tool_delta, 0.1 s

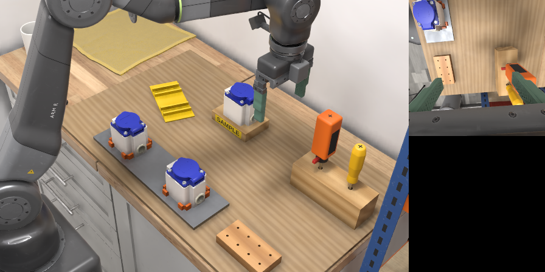R 159 692 871, 0 100 0, 75 0 66, 110. Base. Camera 991, 1 67 74, 100 -1 0

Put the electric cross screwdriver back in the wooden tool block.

done
